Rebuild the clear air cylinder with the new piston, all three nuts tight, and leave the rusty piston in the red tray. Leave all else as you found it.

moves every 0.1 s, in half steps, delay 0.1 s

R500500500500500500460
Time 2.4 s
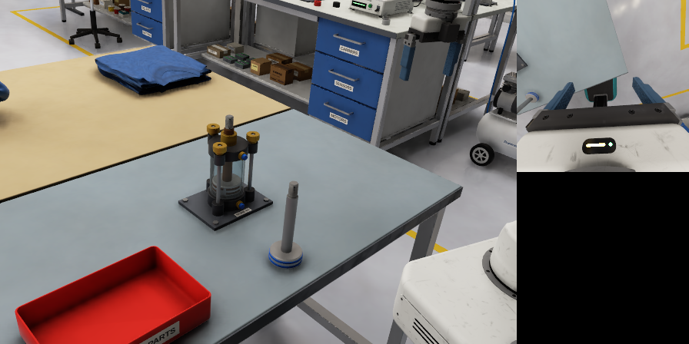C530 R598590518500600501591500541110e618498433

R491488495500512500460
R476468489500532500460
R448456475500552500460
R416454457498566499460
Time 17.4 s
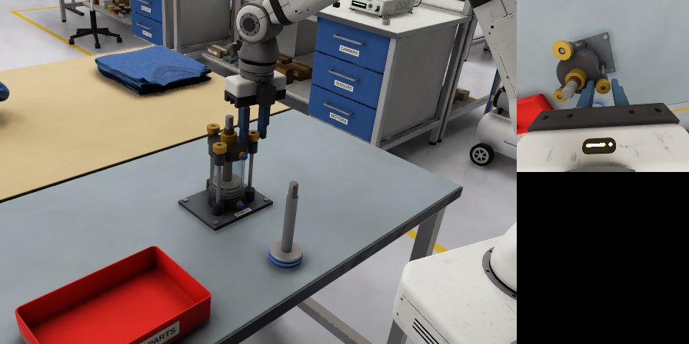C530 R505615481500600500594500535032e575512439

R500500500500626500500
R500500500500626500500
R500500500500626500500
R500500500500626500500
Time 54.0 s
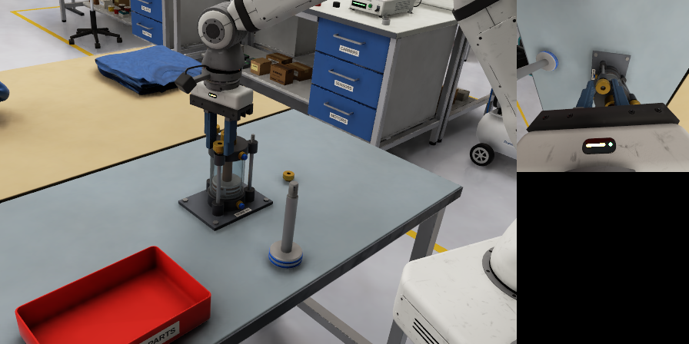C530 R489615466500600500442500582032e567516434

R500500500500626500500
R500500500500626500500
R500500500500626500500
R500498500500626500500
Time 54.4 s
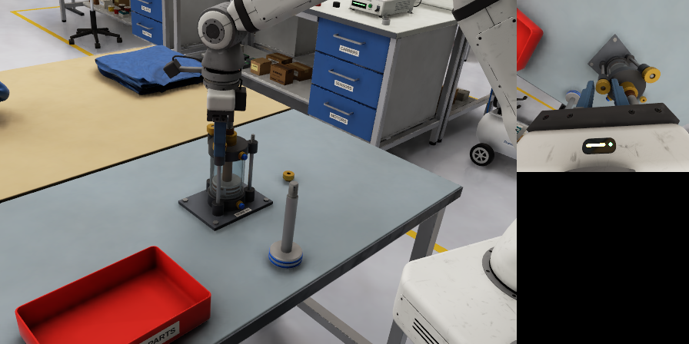C530 R489615466500600500528500596032e567516434

R500500500500626500500
R500500500500626500500
R500500500500626500500
R500498500500626500500
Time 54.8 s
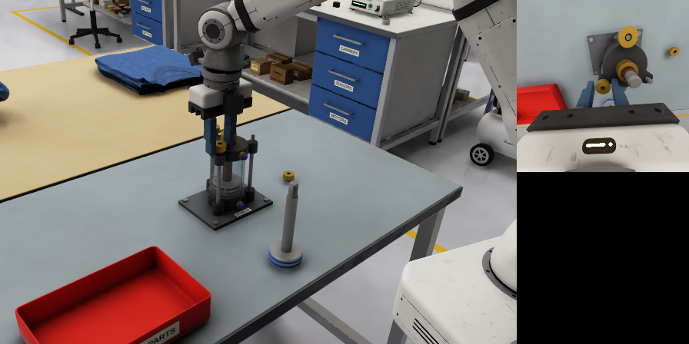C530 R489615466500600500593500538032e567516434

R501498498500626500500
R500500500500626500500
R500500500500626500500
R500500500500626500500
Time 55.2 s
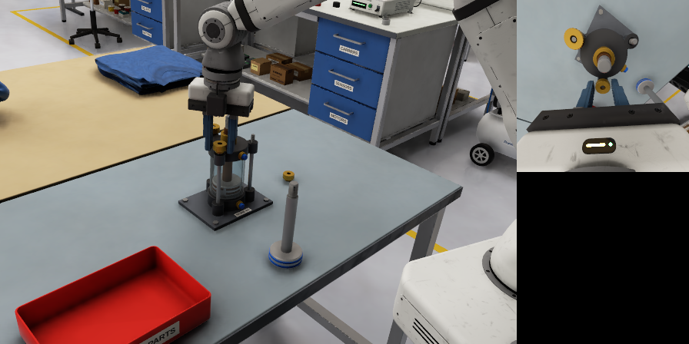C530 R489615466500600500587500451032e567516434

R500498500500626500500
R500500500500618500500
R500500500501576498500
hold
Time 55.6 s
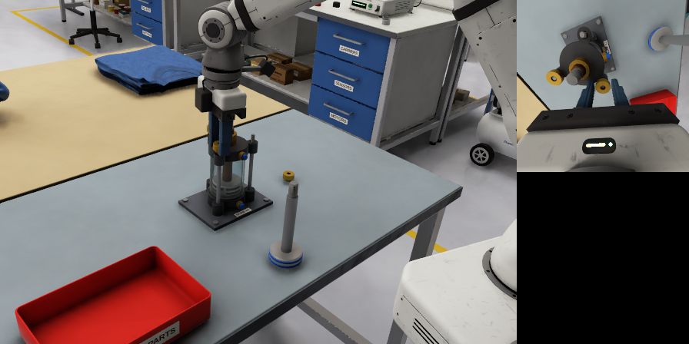C530 R489615466500600500531500405032e567516434

R501498498500504500500
hold
R500500500500500500468
hold
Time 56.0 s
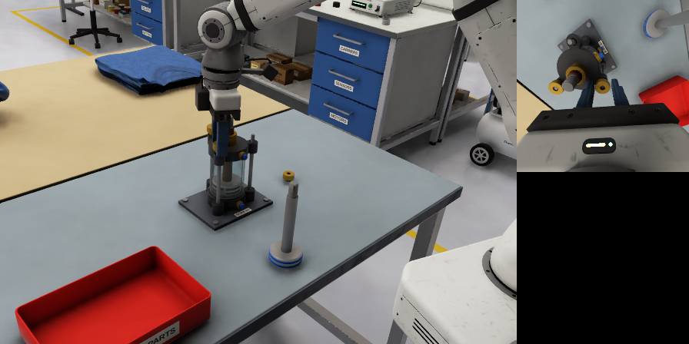C530 R489615466500600500526500404032e567516434

R500500500500492500500
R500500500500450500500
R500500500500404500500
R500500500499378502500
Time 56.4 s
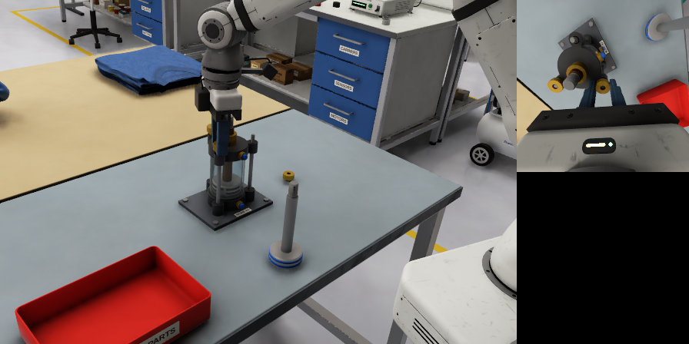C530 R489615466500600500548500412025e567516434

R500500500499374502500
R500500500500374500500
R500500500500374500500
R500500500500374500500
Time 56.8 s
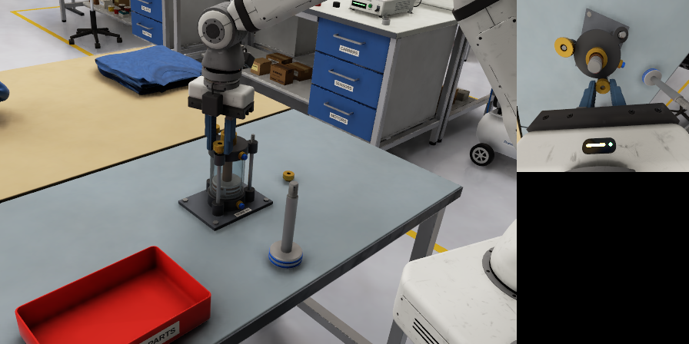C530 R489615466500600500600500493025e567516434

R500500500500374500500
R500500500500374500500
R500500500500374500500
R500500500498374499500
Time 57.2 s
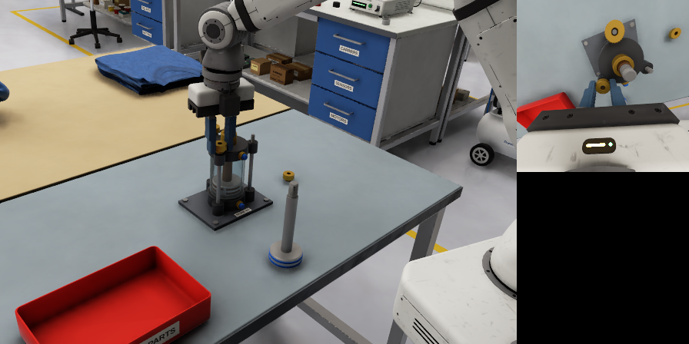C530 R489615466500600501575500566025e567516434

R500500500498374499500
R500500500500374500500
R500500500500374500500
R500500500498374499500
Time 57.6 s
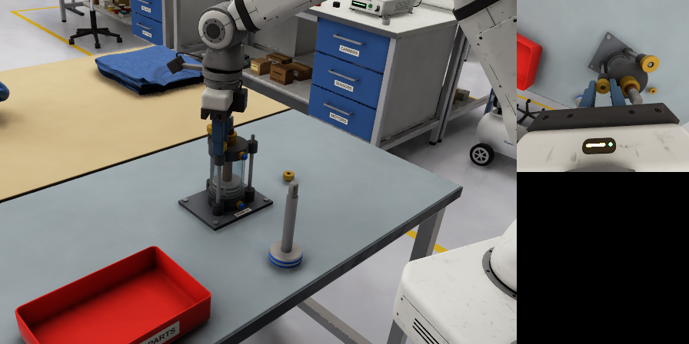C530 R489615466500600501495499600025e567516434

R500500500498374499500
R500500500500374500500
R500500500498374499500
R500500500498374499500
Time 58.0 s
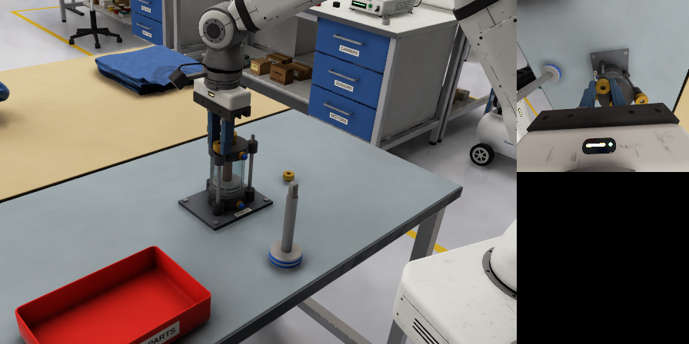C530 R489615466499600501419499558025e567516434

R500500500500374500500
R501500498500374500500
R501500498500374500500
R501500498498374499500
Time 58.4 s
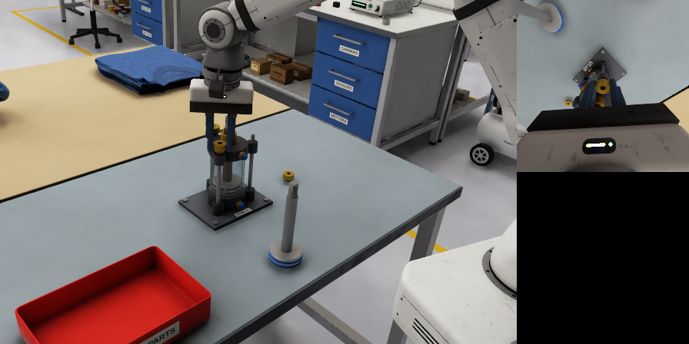C530 R489615466499600500404500473025e567516434

R501500498498382499510
R501500498500422500507
hold
R500498500
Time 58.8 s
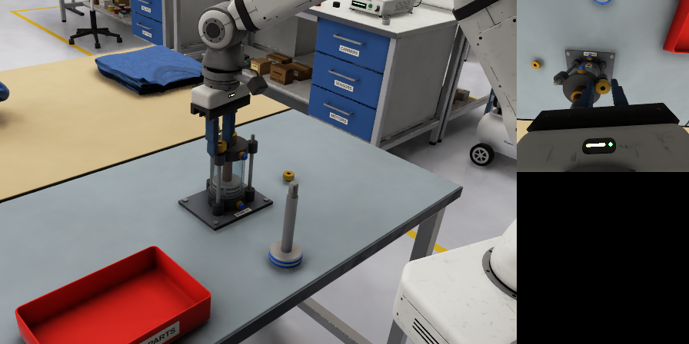C530 R489615466500600500442500418035e567516434

R500498500500508500500
R500500500500550500500
R500500500500596500500
R500500500500622500500
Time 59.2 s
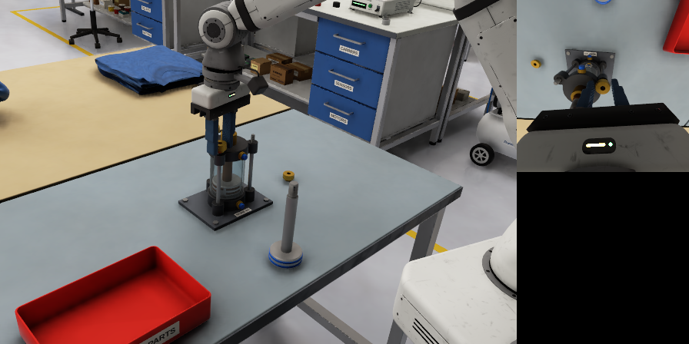C530 R489615466500600500425500433032e567516434

R500500500500626500500
R500500500500626500500
R500500500500626500500
R500498500500626500500
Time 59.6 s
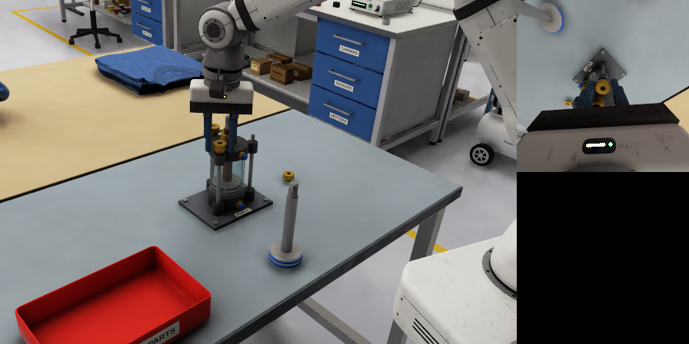C530 R489615466499600500401499517032e567516434

R500498500500626500500
R500500500500626500500
R500500500500626500500
R500500500500626500500
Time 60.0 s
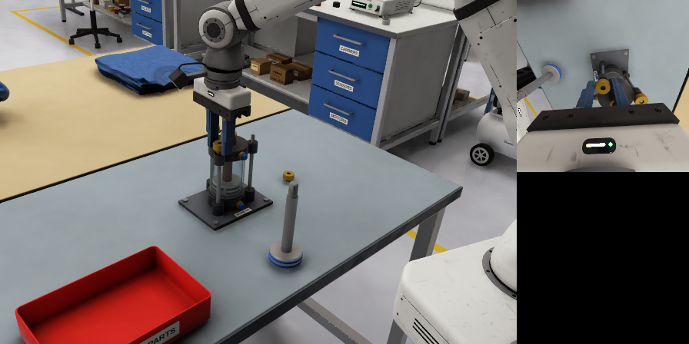C530 R489615466499600500452499588032e567516434

R500498500500626500500
R500500500500626500500
R500500500500626500500
R500500500500626500500
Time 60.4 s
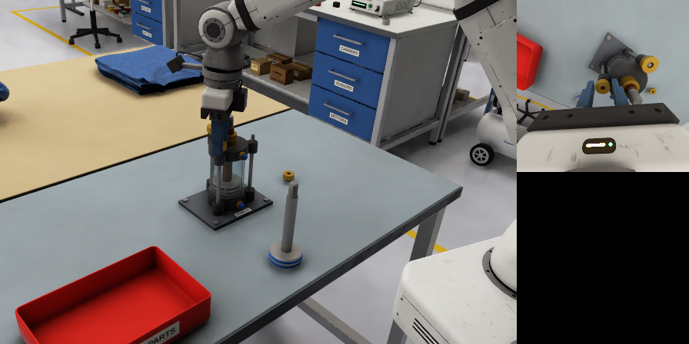C530 R489615466500600500549500587032e567516434

R500500500500626500500
R500500500500626500500
R500500500500618500468
R501498498500576500500
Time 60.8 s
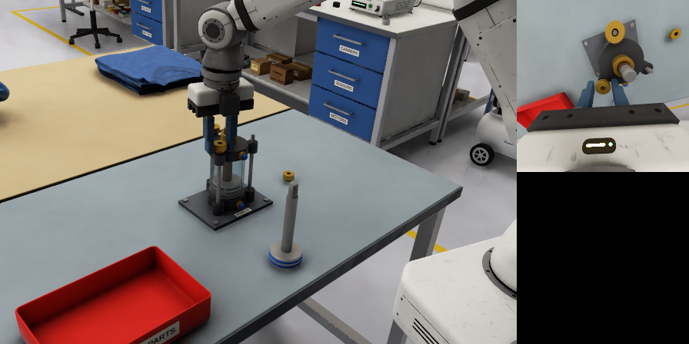C530 R489615466500600500596500527032e567516434

hold
hold
R500498500500492500500
R500498500500450500500
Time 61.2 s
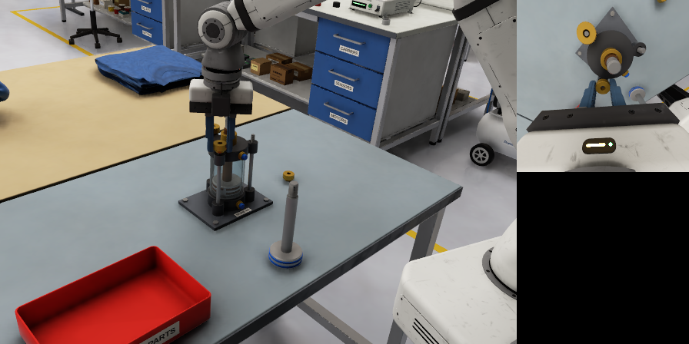C530 R489615466500600500600500505024e567516434

R500498500499404502500
R500498500499380502500
R500498500500376500500
R500498500500374500500
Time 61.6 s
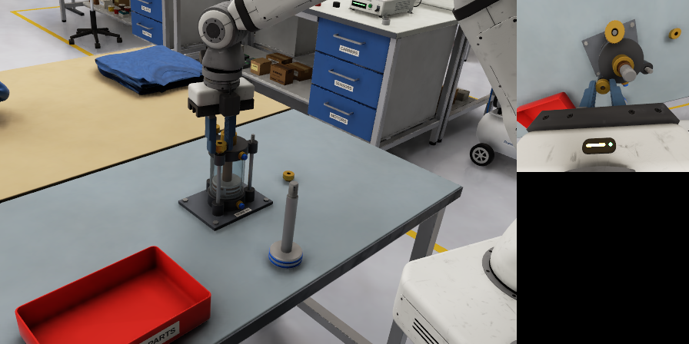C530 R489615466500600500575500566024e567516434

R500498500500374500500
R500498500500374500500
R500496500498374499500
R500496500498374499500
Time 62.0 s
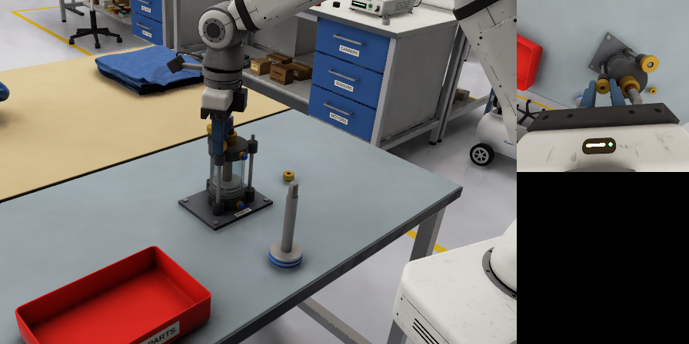C530 R489615466500600500495500600024e567516434

R500496500500374500500
R500496500500374500500
R500496500500374500500
R500496500500372500500
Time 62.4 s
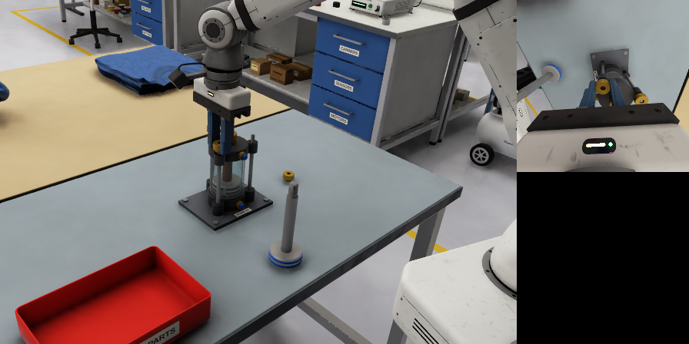C530 R489615466500600500413499549024e567516434

R500496500500372500500
R500494500500374500500
R500494500498374499500
R501498498498374499500
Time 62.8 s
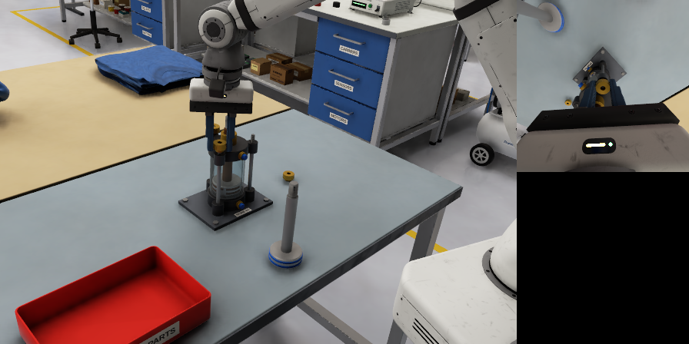C530 R489614466499600500404500472024e567516434

R500502500500382500500
R500500500500424500500
R501498498500470500500
hold
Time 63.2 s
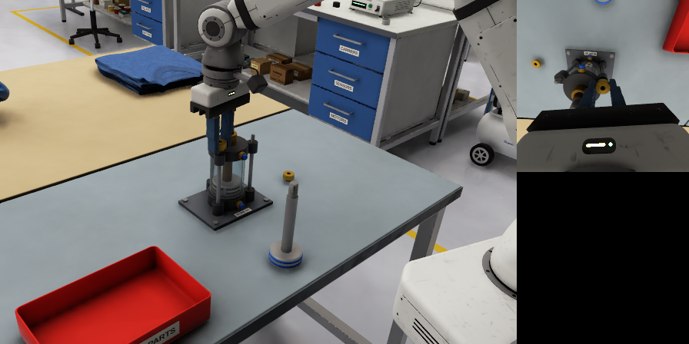C530 R489614466500600500442500419024e567516434

hold
R502478501500504500500
R503452502500514500500
R512420507500544500500
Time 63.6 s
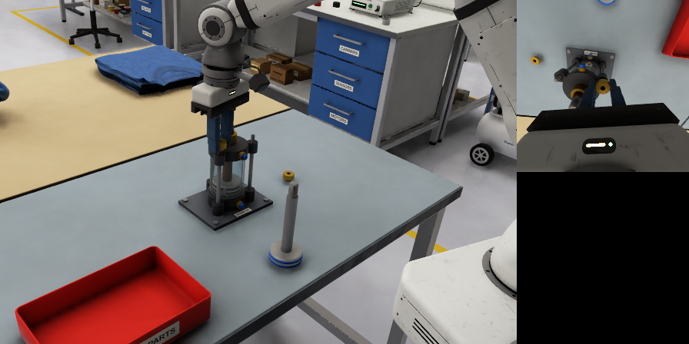C530 R489611466500600500441500419024e569515433

R524406514500576500500
R541418525500596500500
R559448538500604500500
R579490552500608500500
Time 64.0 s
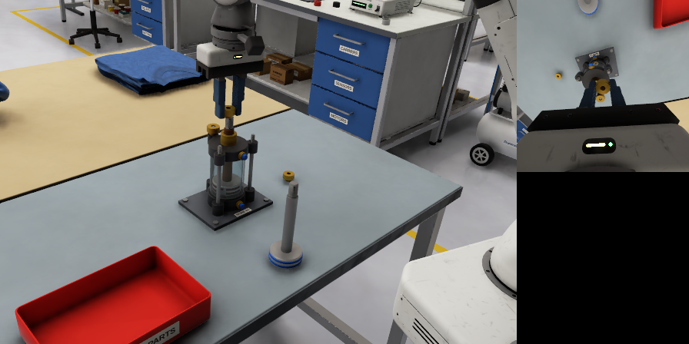C530 R496595470499600500407499462024e578509432

R593524560501608498500
R594556561499606497500
R587576557501606498500
R580592550500606500500
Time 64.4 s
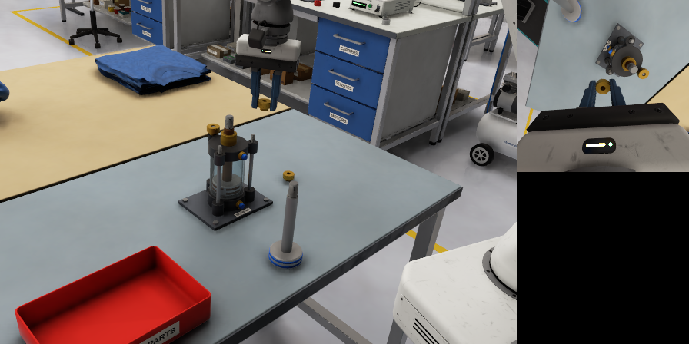C530 R514601482500600500407500537024e586506436

R572602543500606500500
R563610538501608498500
R554616535501608498500
R542620526501606498500
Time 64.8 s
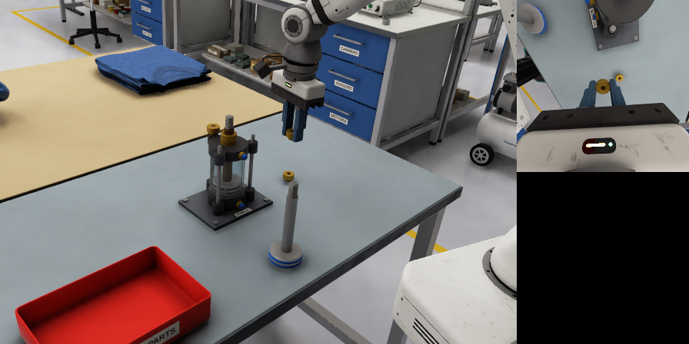C530 R528623491500600500459500591024e585510444

R534620522500606500500
R523604513500606500500
R512582507500604500500
R505552503503590499500
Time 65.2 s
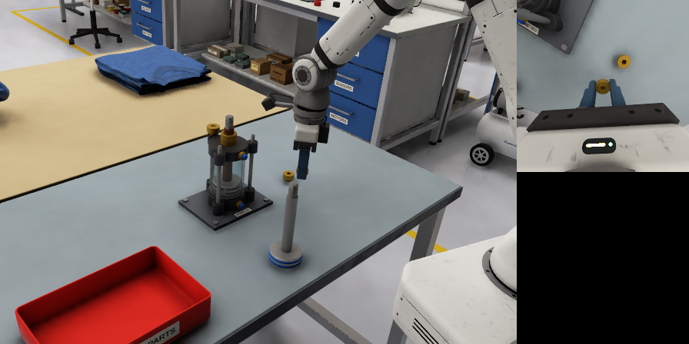C530 R534646495500600499533501594024e578518454

R502532501503570499500
R498512499500540500500
hold
R500500500
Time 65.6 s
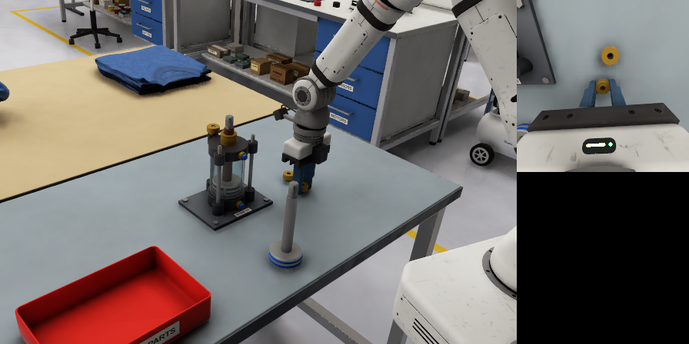C530 R535652495500600500569500572024e576520456

R500500500500500500500
hold
hold
R500500500500500500511
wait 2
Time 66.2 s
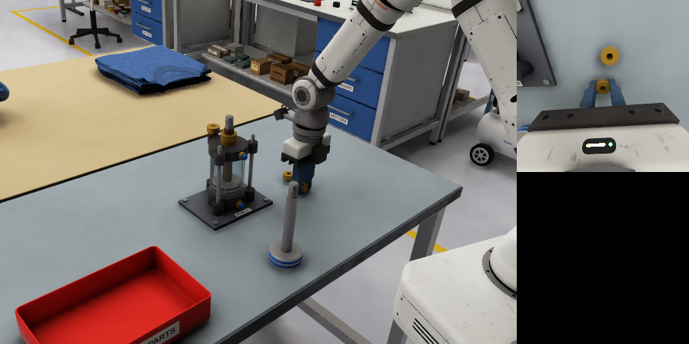C530 R535653495500600500569500572024e576520456

hold
hold
hold
R501494498
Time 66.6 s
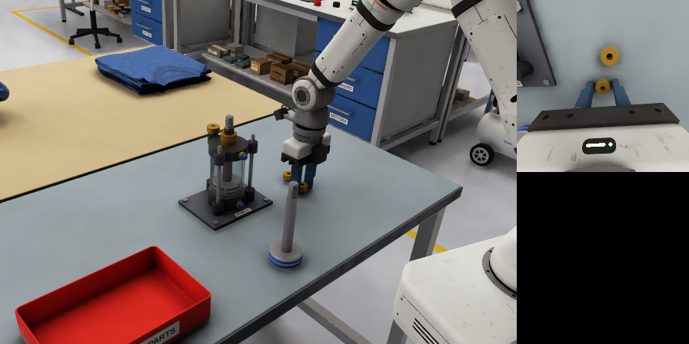C530 R535653495500600500569500572035e576520456

R501474498
R500448500500506500500
R496416500500526500500
R488392498500548500500
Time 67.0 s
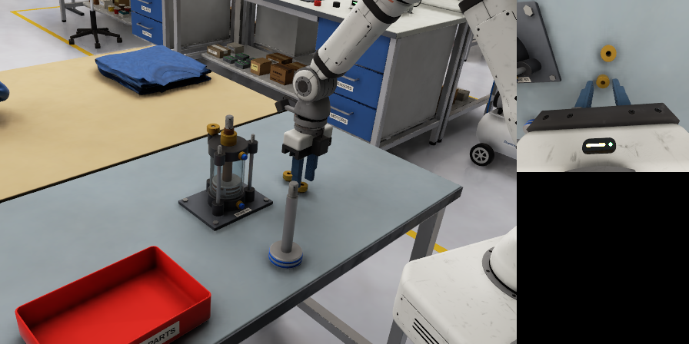C530 R534643495500600500574500567035e580515452

R475380495500564500500
R465380494500574500500
R449386492500578500500
R437392489500580500500
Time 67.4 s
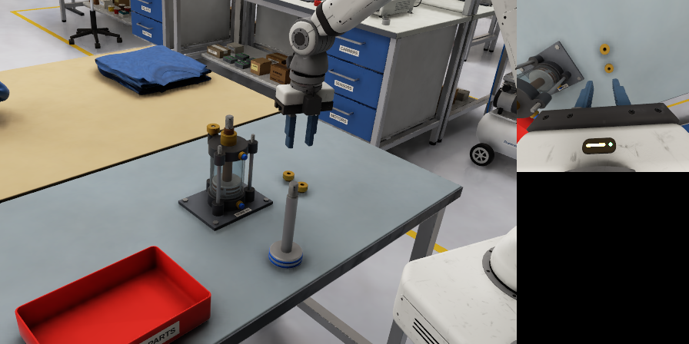C530 R527618494499600500597501523035e586508442

R422402488498580499500
R409414485498580499500
R399430484500580500500
R391446482500580500500
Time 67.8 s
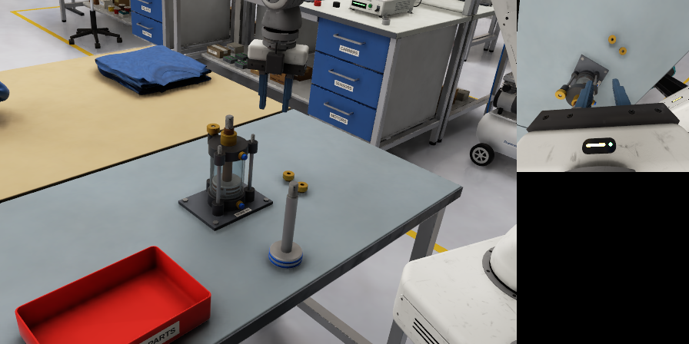C530 R507598490500600500591500459035e581510440

R388472482500578500500
R394502484500578500500
R417534487500580500500
R443558491502580501500
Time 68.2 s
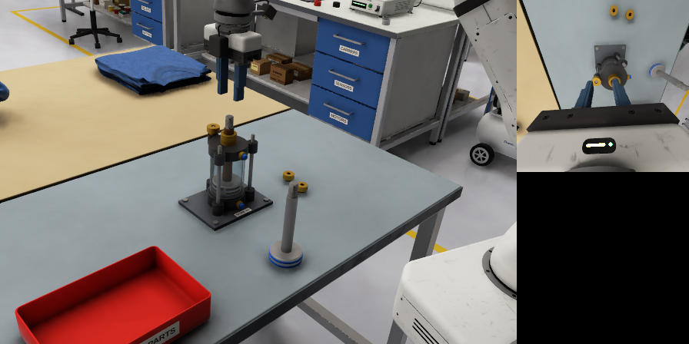C530 R489598488501600500561500421035e567519442

R471574495501580503500
R488578498501580503500
R499562502500580500500
R500538500500576500500
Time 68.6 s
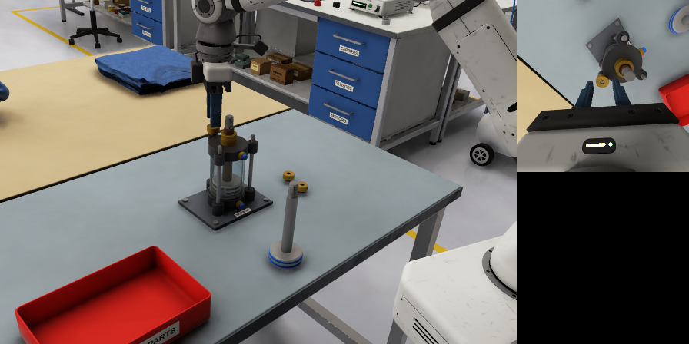C530 R485613487500600500509500400035e562524444

R500520500500566500500
R501510498502550501465
R502504501502528501500
R500500500500510500500
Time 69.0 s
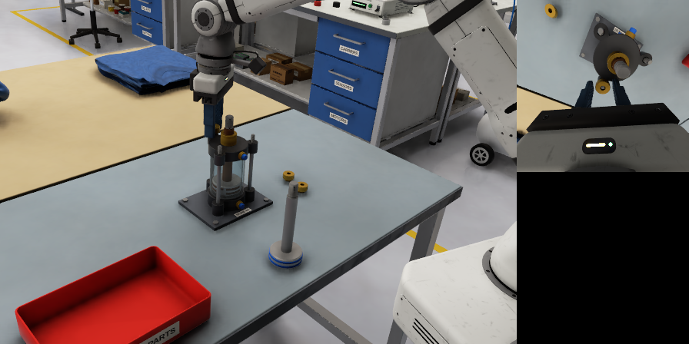C530 R485616487500600500472500404030e561525445

hold
hold
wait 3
R500498500499450502500
R500498500499400502500
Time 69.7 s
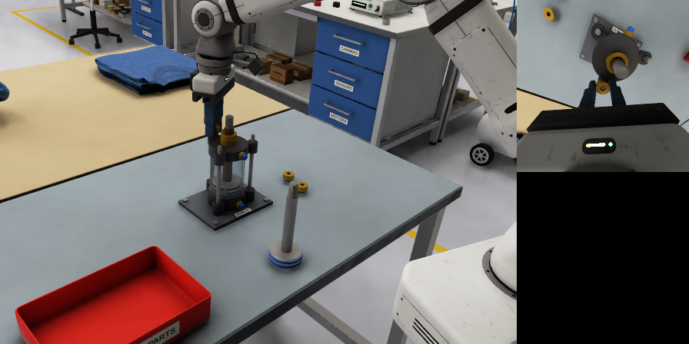C530 R485616487500600500474500403025e561525445

R500498500499376502500
R500498500500374500500
R500498500500374500500
R500498500500374500500
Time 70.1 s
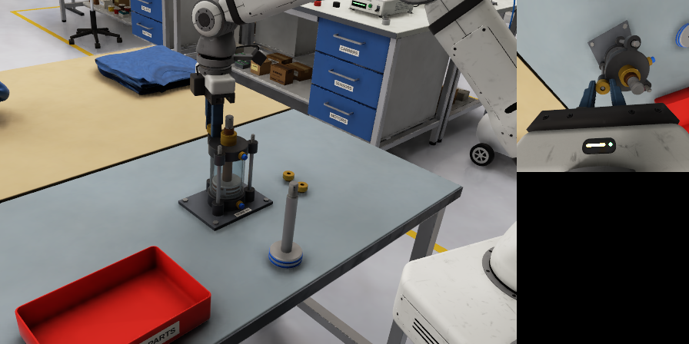C530 R485616487500600501557501418025e561525445

R501498498498374499500
R501498498498374499500
R501498498498374499500
R501498498498374499500
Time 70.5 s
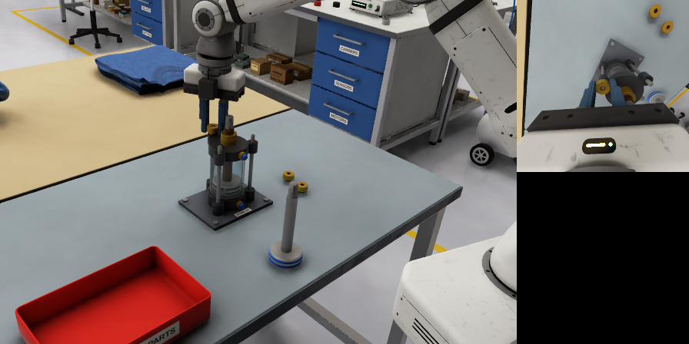C530 R485616487499600501600501494025e561525445

R501498498498374499500
R501498498498374499500
R501498498500374500500
R503498499500374500500
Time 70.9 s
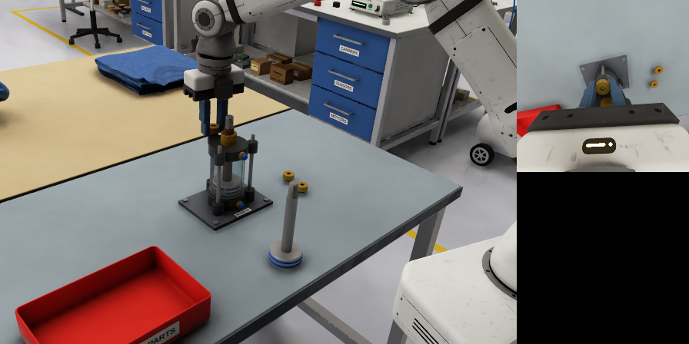C530 R485616487499600500567500574025e561525445

R503498499500374500500
R503498499500374500500
R503498499500374500500
R503498499500374500500
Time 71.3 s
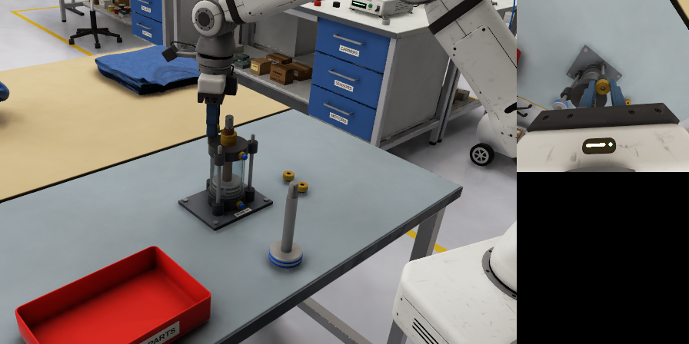C530 R485616487499600500484500599025e561525445

R503498499500374500500
R502498501500374500500
R502498501500374500500
R502498501500374500500
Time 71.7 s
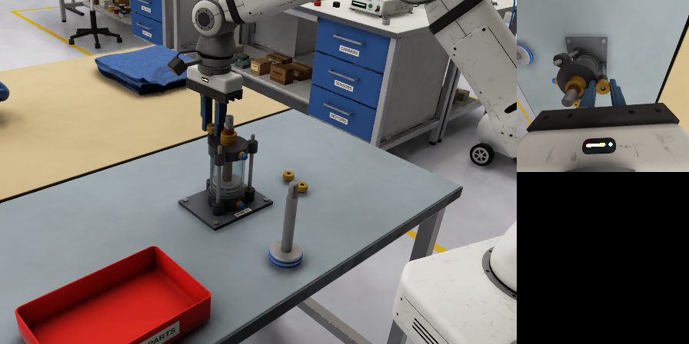C530 R485616487499600500413499549025e561525445

R502498501500374500500
R502498501500374500500
R502498501500374500500
R500498500500382500510
